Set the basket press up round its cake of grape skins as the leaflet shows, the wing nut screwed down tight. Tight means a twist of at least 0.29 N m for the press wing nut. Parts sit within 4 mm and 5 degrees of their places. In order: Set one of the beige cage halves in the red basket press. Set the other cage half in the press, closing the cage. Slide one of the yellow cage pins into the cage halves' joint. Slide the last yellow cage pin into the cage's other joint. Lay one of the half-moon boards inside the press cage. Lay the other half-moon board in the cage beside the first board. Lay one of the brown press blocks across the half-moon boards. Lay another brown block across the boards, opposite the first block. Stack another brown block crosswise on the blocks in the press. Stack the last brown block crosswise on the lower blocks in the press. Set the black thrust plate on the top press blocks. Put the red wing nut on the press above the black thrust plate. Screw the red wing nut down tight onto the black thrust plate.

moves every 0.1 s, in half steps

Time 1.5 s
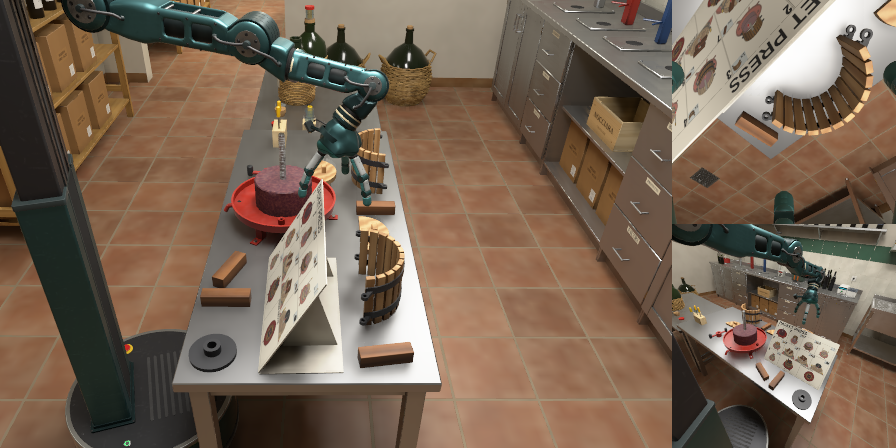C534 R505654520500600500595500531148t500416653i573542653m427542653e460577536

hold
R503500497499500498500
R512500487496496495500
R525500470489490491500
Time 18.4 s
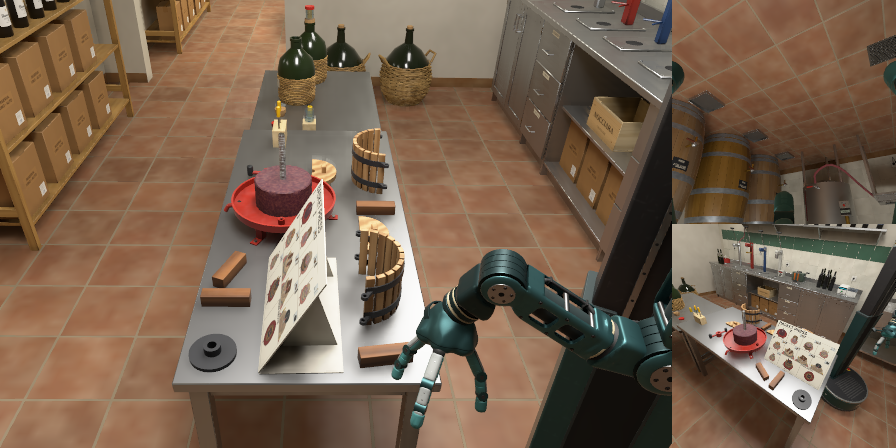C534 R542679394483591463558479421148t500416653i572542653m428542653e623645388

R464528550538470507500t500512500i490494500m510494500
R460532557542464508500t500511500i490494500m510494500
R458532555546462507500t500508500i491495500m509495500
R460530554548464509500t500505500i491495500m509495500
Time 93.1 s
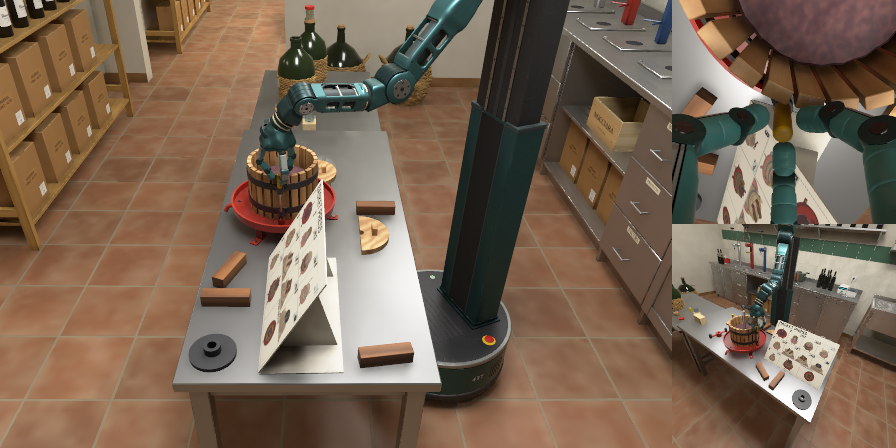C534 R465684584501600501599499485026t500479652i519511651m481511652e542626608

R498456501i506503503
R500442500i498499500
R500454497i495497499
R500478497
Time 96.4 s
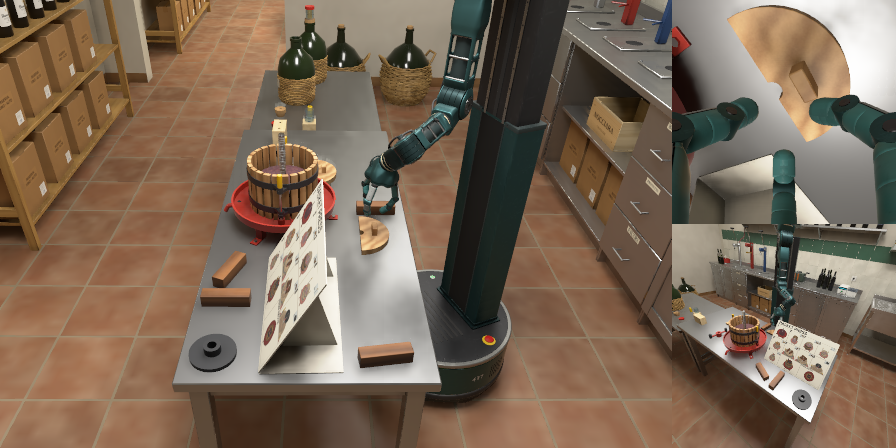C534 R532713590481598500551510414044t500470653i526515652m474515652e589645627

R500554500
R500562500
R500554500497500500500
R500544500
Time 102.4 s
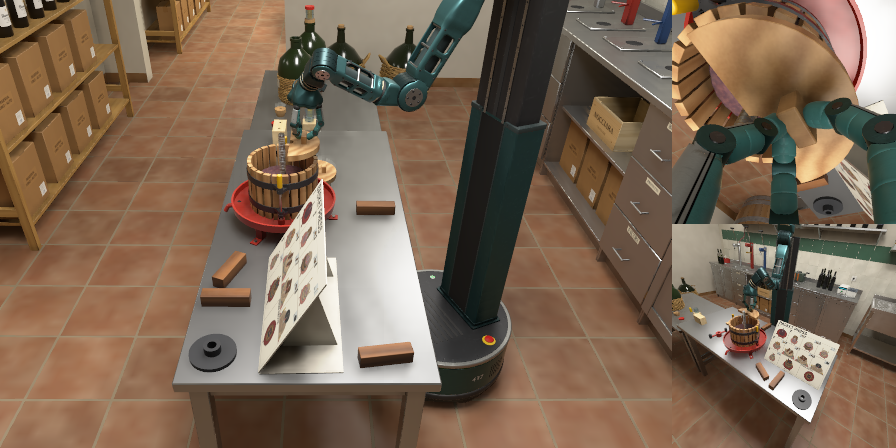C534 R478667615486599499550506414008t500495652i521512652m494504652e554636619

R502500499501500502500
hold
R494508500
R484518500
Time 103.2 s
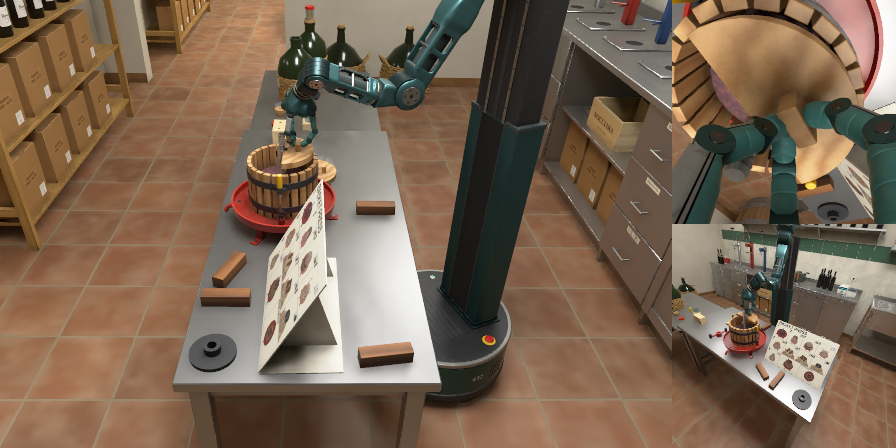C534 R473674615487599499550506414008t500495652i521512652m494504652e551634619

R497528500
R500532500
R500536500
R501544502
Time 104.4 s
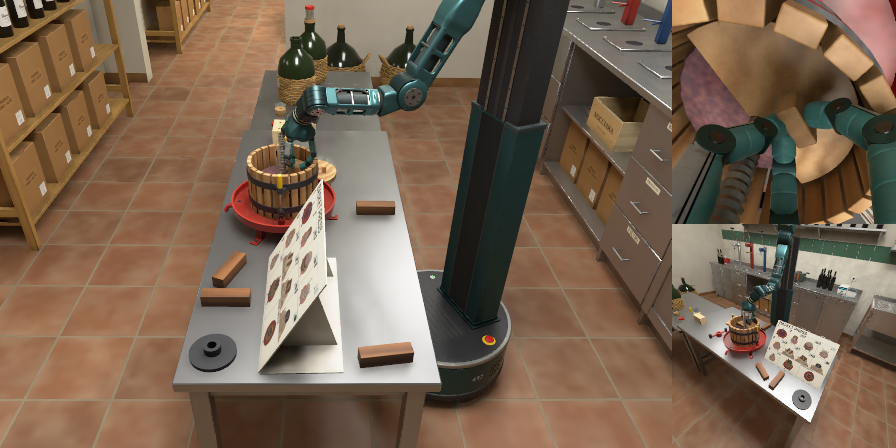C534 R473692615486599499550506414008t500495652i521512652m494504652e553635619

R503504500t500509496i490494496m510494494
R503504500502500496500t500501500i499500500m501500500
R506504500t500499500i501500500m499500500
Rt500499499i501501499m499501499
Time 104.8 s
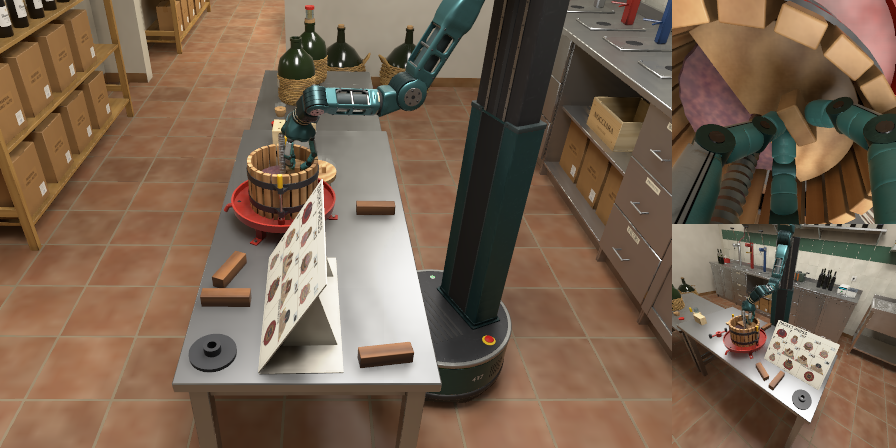C534 R473692615487599499550506414012t500493653i523513653m492505653e553635619

R504504499499498496500t500498499i501501499m499501499
R506504500t500498499i502501499m498501499
R506504500502500496500t500487499i509505500m490506500
R506504500t500483499i511506500m488507500
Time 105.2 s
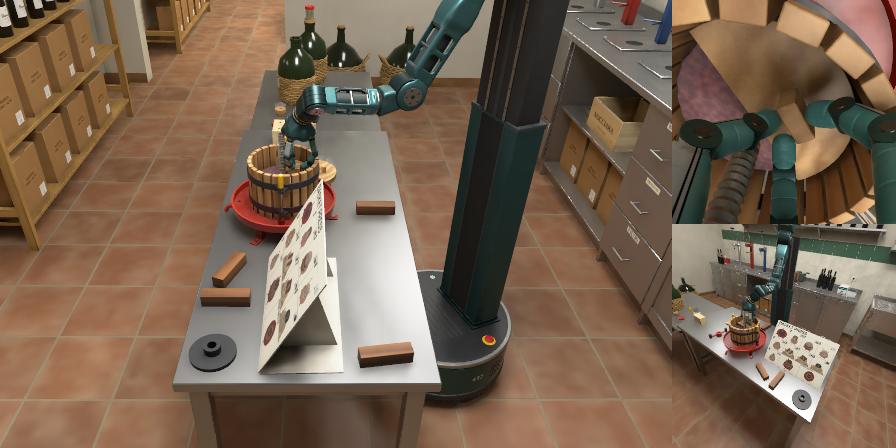C534 R473692615488599499551505414018t500488652i523513651m489507652e553635619

R506504500502500496500t500487500i512507501
R508502501500500494500t500497500i512507501m497502500
R508488501i513507502m500500501
R508470501i513508502
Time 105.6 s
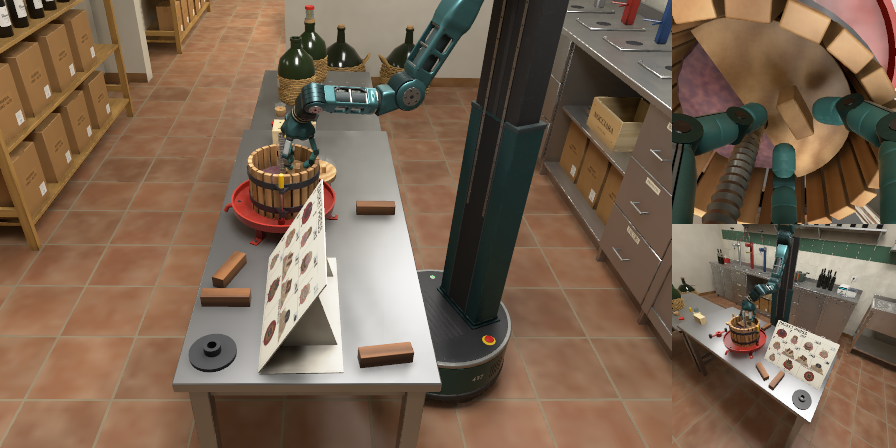C534 R473691615489599499551505414036t500477652i528516651m480511652e552635619

R507452502i512507501
R506442500t500501501
R503434500i499500500
R500436500i492495500
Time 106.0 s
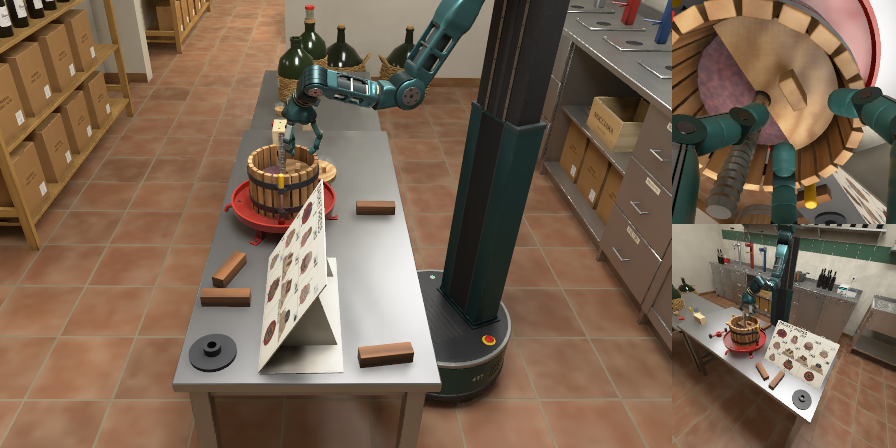C534 R475679615490600499551505414043t500478653i539522653m481511653e551634619

R497460500i490494500
R497486500i491495500
Ri494496500
Ri495497500
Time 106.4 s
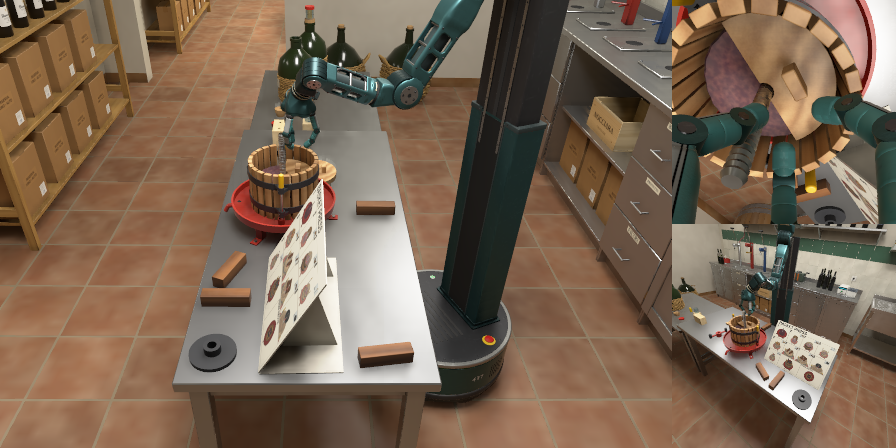C534 R474674615490600499551504414034t500478653i527516653m481511653e550634618

Ri496497500
Ri496498500
R513498491493502501500t500493500i503502500m494503500
R536496474480508502500t500491500m493504500
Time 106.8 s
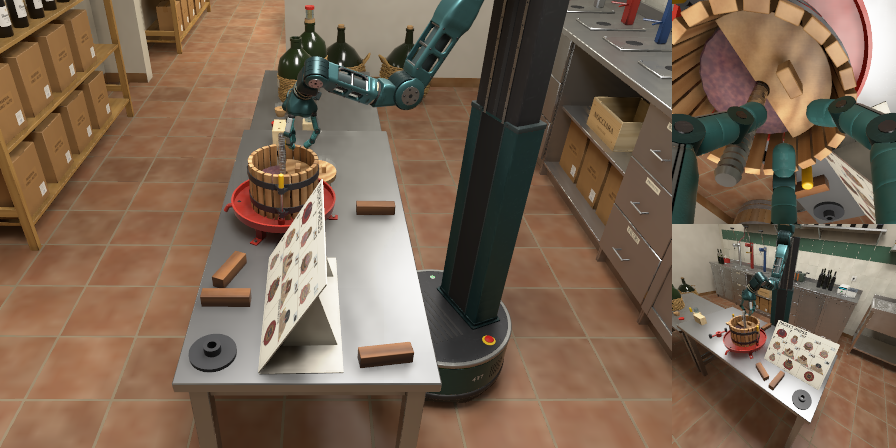C534 R476673614490599496550501413037t500474653i525515653m478513653e551634619

R558496457473514503500i503502500
R575494442469516504500i500500499
R583494437469518504500i499499500
R586498437472518501500
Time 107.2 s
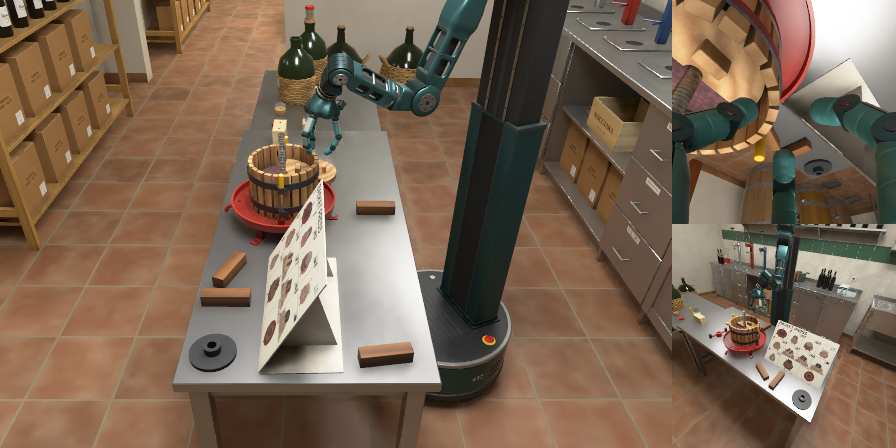C534 R490672603485596478540485410045t500469653i527515652m474515653e563640620

R583504446475516498500
R573510459479514497500
R553510475486510496500
R526504490493504498500
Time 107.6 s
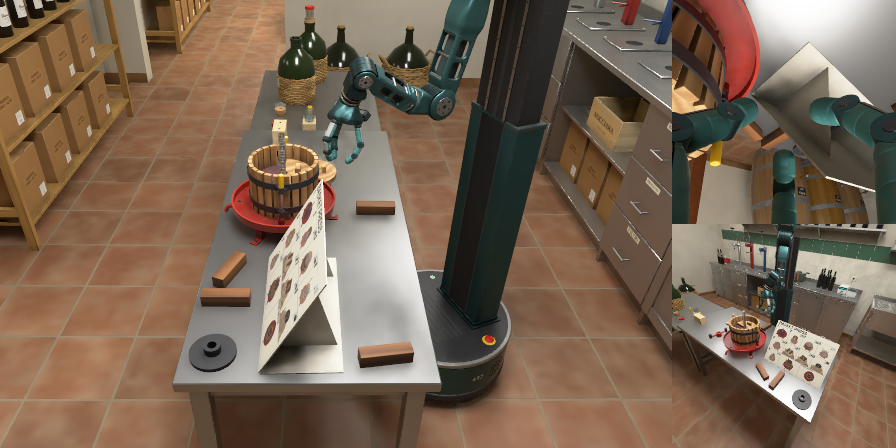C534 R506673593483592465530471409044t500469653i526515653m474515653e574643623

hold
hold
hold
hold
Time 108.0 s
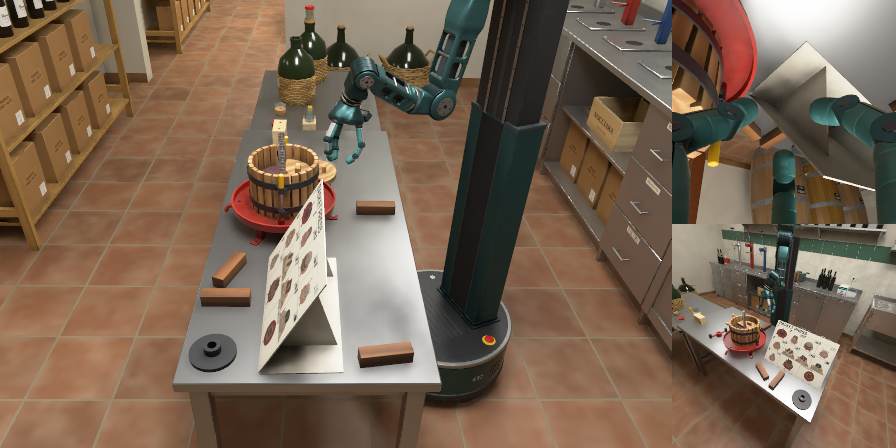C534 R506673593483592464530470409044t500469653i526515653m474515653e575643623

B500500499
R500500500 B502500491
B505500475
B508500458
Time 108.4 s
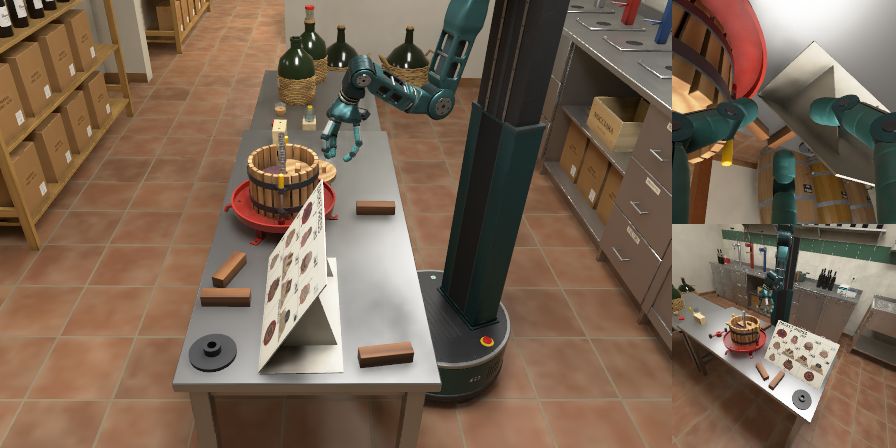C534 R503673597481592465526471408044t500469653i526515653m474515653e574643624

R496502501 B511499445
R495502504 B513499436
B514499433
B513499435
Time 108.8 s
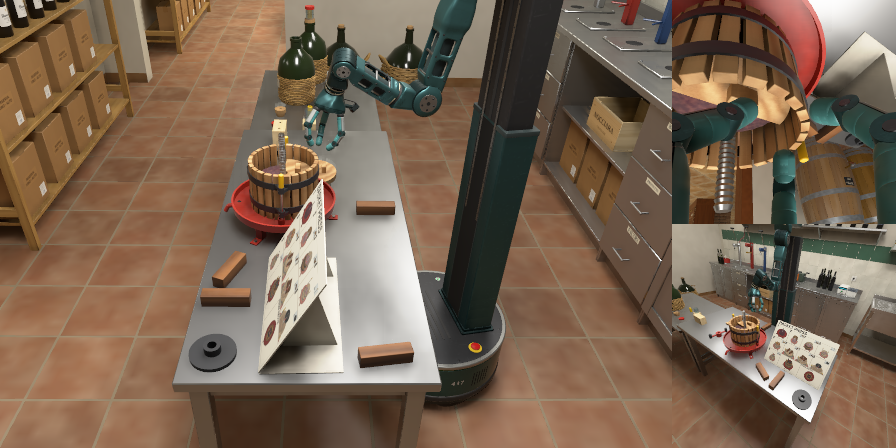C534 R492674614476592469510470405044t500469653i526515653m474515653e567643629

B512499441
B510500452
B507500467
B503500484
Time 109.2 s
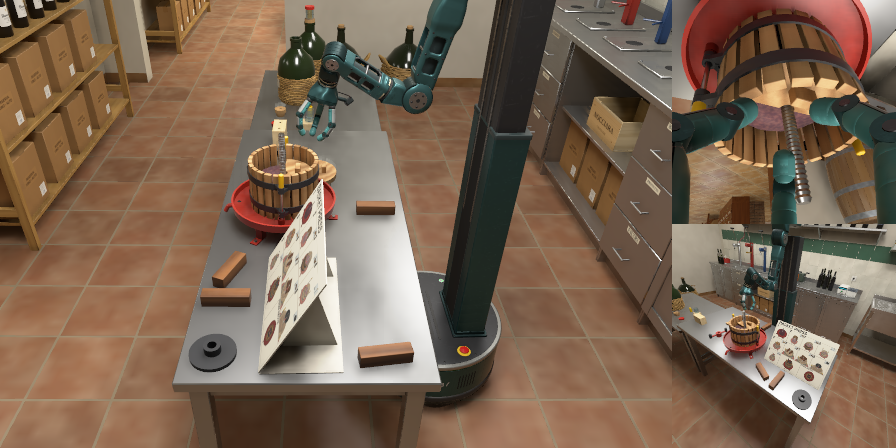C534 R486674631472592472496470405044t500469653i526515653m474515653e561643634

R502498496 B500500492
B500500488
B501500476
B501500464
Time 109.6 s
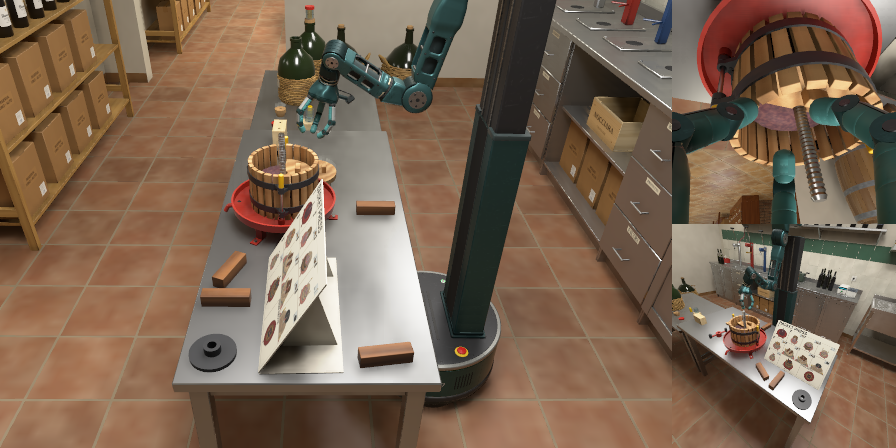C534 R486673636470592474491471405044t500469653i526515653m474515653e561643635

R497502503 B502500453
R498502504 B502500444
B502500436
B503500431
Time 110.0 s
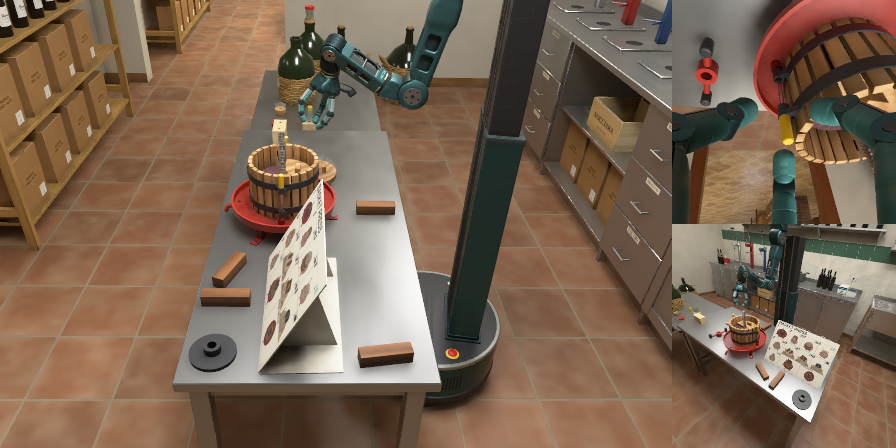C534 R486674654467592479477470407044t500469653i526515653m474515653e561643642

B503500425
B503500422
B503500420
B503500422
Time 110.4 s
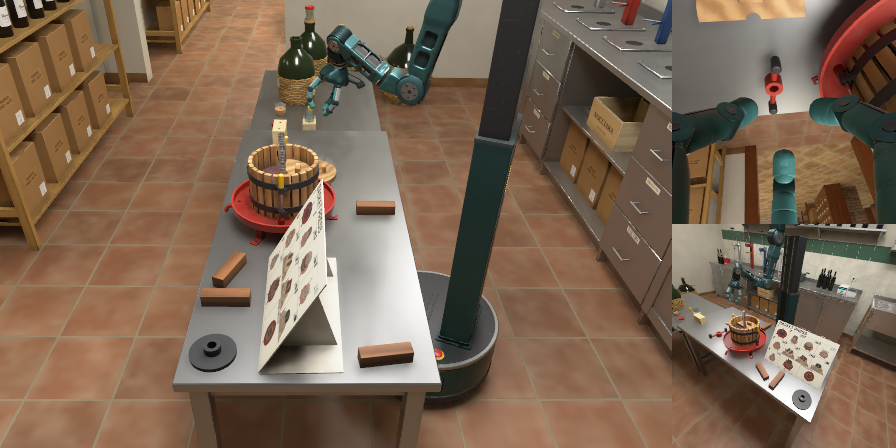C534 R493674683462592488454470416044t500469653i526515653m474515653e562643651

B503500423
B503500427
B502500431
B502500439
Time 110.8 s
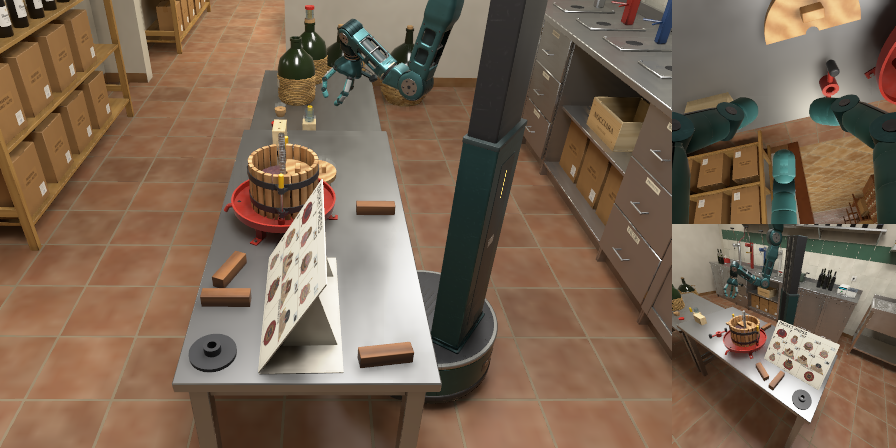C534 R504674704461592496437470428044t500469653i526515653m474515653e565643659

B502500447
B502500457
B501500467
B501500478
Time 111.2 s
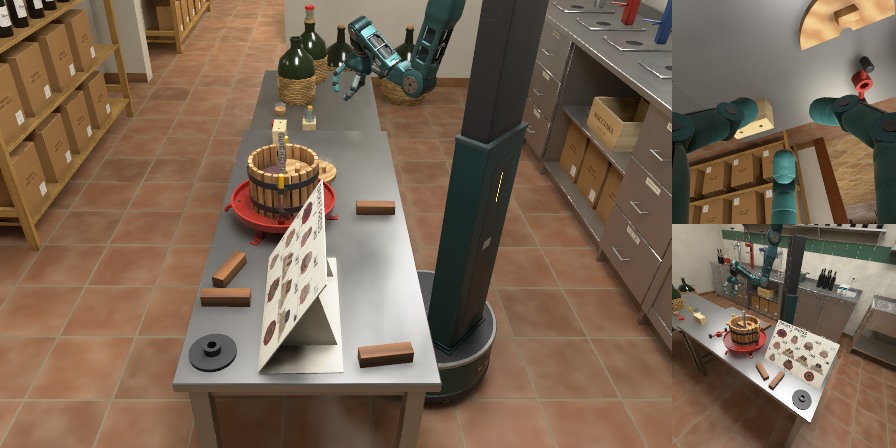C534 R513674715461592501429470436044t500469653i526515653m474515653e567643663

R499500498 B501500489
R497500497
hold
hold
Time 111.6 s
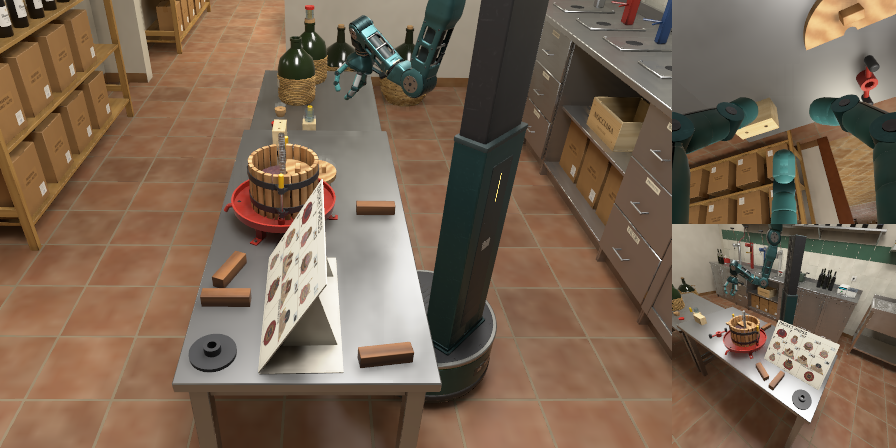C534 R513674716461592502428470437044t500469653i526515653m474515653e567643664

hold
hold
R482530486493510498500
R465560469486522496500
R453582456483530493500
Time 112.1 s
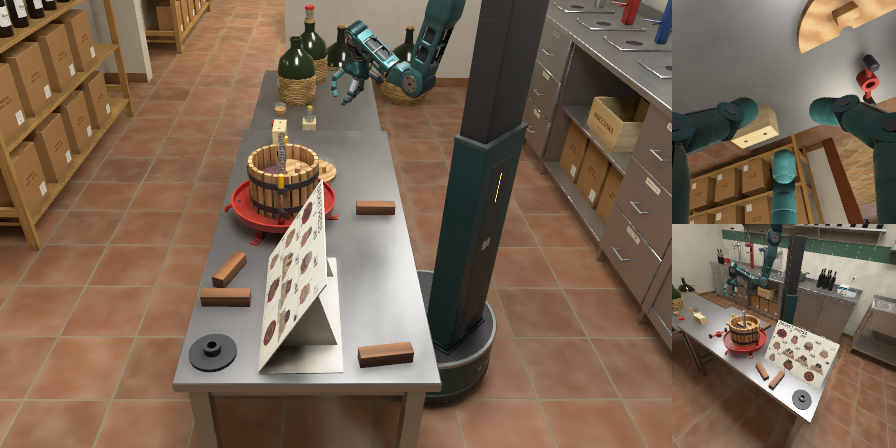C534 R510678714461592501425469442044t500469653i526515653m474515653e566643664

R448590447482534492500
R449592436484536490500
R454590429484536488500
R459582427485536486500
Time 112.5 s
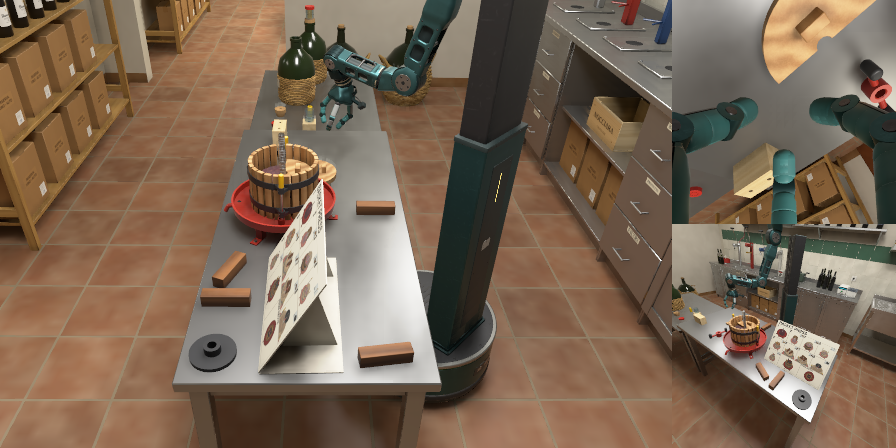C534 R499700700469595498410470470044t500469653i526515653m474515653e559641664

R464570425490538485500
R472554432494534484500
R479538446497528484500
R488518471498518491500
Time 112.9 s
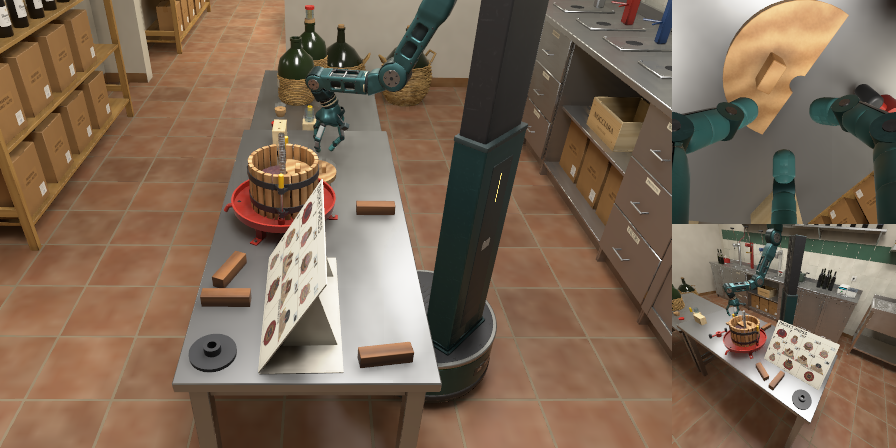C534 R492712685480598499402480495044t500469653i526515653m474515653e548638663

R495504491
hold
hold
hold
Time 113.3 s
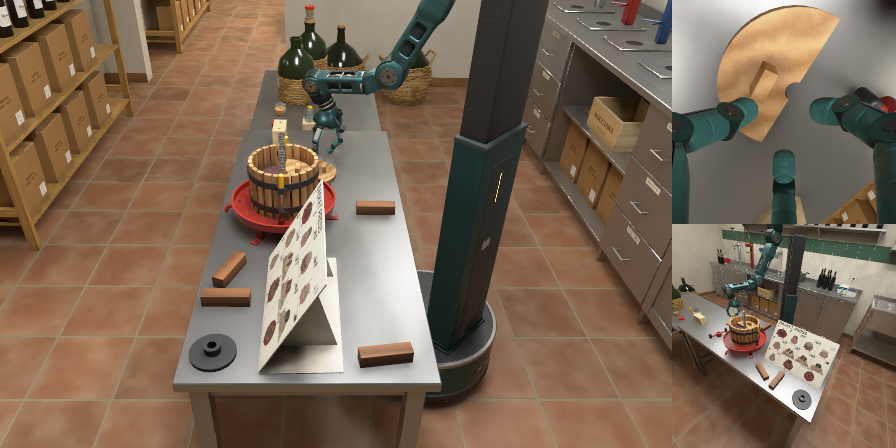C534 R492713684481598499402481498044t500469653i526515653m474515653e546637663

hold
R501502502
hold
R503500500
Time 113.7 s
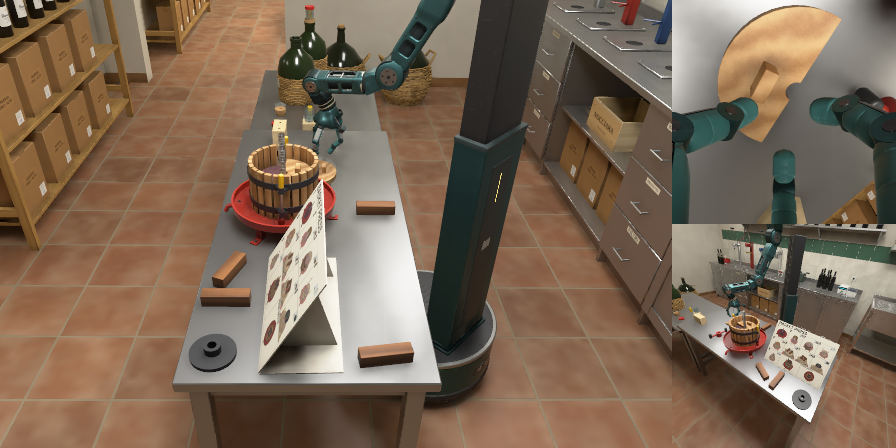C534 R492713684481598499402481498044t500469653i526515653m474515653e546637663

hold
hold
R498526501
R497552500
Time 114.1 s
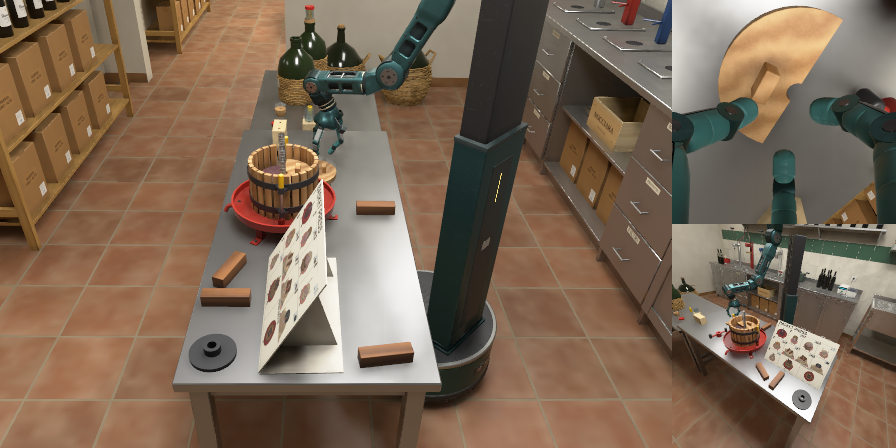C534 R492715684481598499402481498044t500469653i526515653m474515653e546637664

R497560500502498499500
R497554503
R500544500500500500500
R500532500
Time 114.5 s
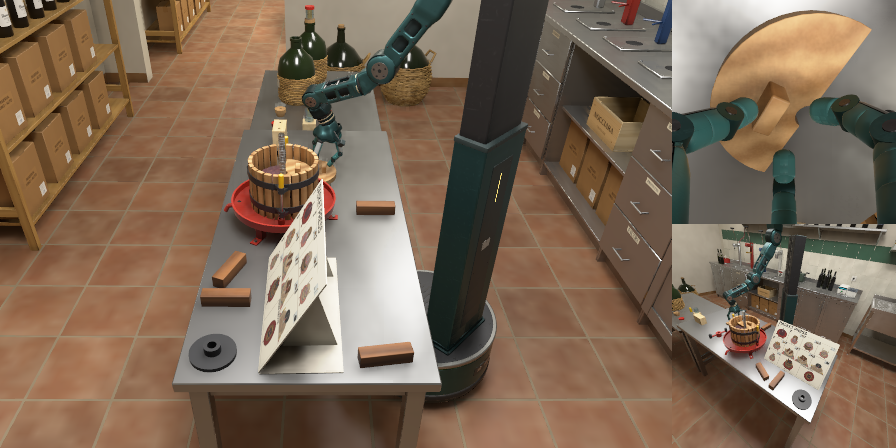C534 R492727684481598500402481497044t500469653i526515653m474515653e539633666

R500516500
R500504500
hold
Rt500504500i497498500m503498500
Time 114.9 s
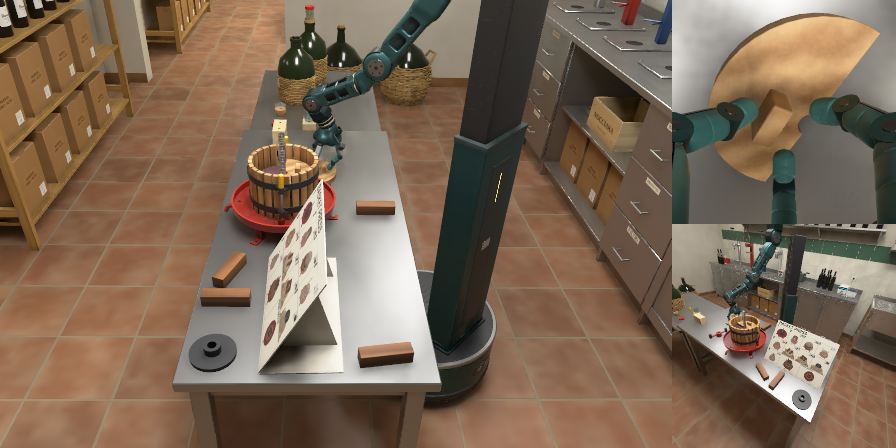C534 R492729684481598500402481497044t500469653i526515653m474515653e537631667

Rt500506500i495497500m505497500
Rt500506500
Rt500506500i495497500m505497500
Rt500500499i495497500m505497500
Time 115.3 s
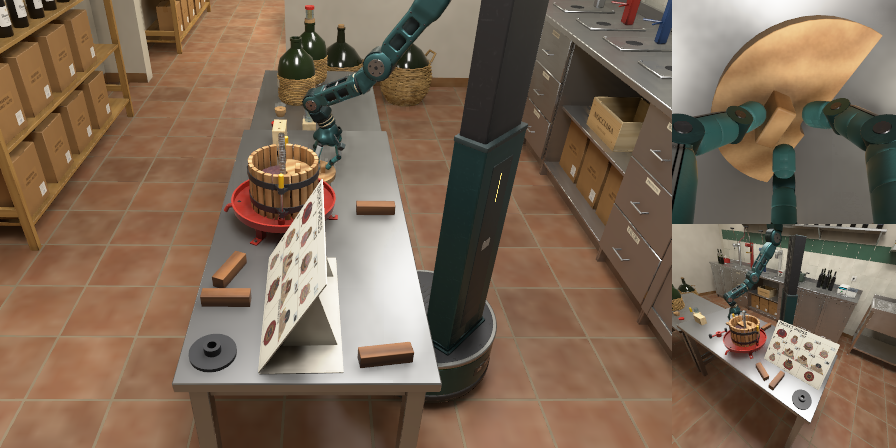C534 R492729684481598500402481497032t500476653i521512653m479512653e537631667

Ri495497500m505497500
Ri495497500m505497500
Ri495497500m505497500
Ri495497500m505497500
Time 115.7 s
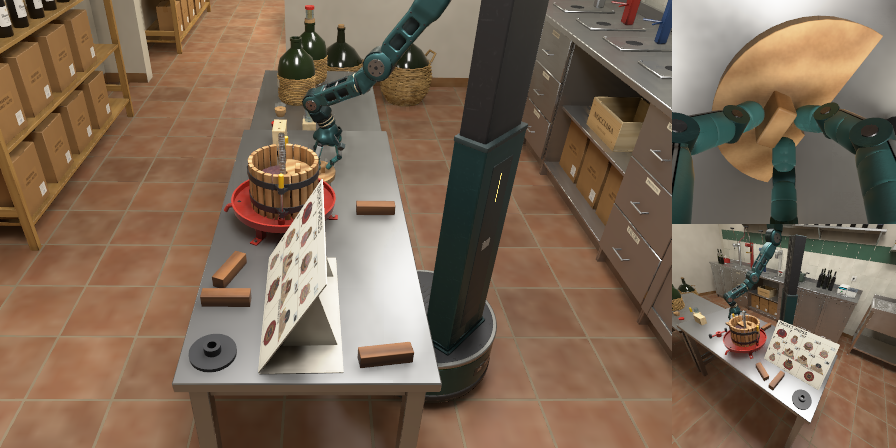C534 R492729684481598500402481497023t500474652i515508653m485508653e537631667

Ri495497499m505497499
Ri494497499m506497499
Ri495497499m505497499
Ri495497500m504497500
